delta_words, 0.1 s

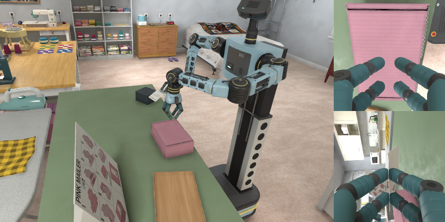R 7 653 1437, -75 15 -64, 12 99 10, 0, tips 19 -7 131, 19 5 131, -19 6 130, -19 -6 131. L 52 630 1078, -1 100 -1, 93 2 37, 12, tips 19 14 131, 19 -14 131, -19 -14 131, -19 14 131. Base. Camera 1655, 2 49 87, 100 -4 0

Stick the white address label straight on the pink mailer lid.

R right 14 near 67 cw 4t500508496i500488494m500490495r500514493 L left 7 near 3 tipaway 0 open 1t500500500i500499499m500500499r500500500 B500500500
